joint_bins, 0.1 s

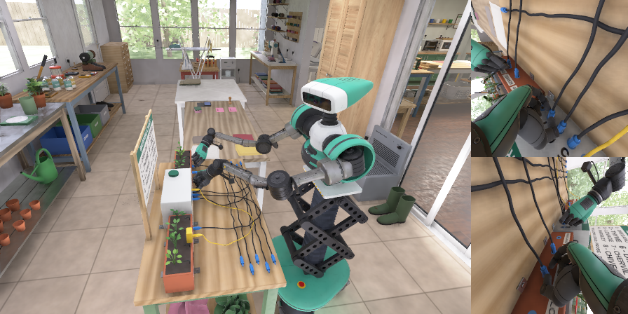R joints 49 19 11 56 58 -80 -127, 677 -321 47, 68 4 -73, -5 100 1, 6, tips 19 31 107, 18 60 108, 6 45 63, -10 43 56, -22 42 51. L joints 76 4 -80 59 45 -49 -50, 671 -69 42, 72 30 -63, -3 92 40, 7, tips 19 -31 107, 19 -61 109, 7 -45 63, -10 -43 56, -22 -42 51. Torso joints 237. Base. Camera 640 1029 864, -14 -86 -49, -99 14 3

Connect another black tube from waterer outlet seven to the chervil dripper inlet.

121 129 130 142 129 123 134 34 128 128 128 128 129 128 128 128 130 128 127 129 128 128 129 129 135 129 146 125 118 136 36 128 128 127 128 128 128 128 129 130 128 128 129 128 128 129 128 128 128 128
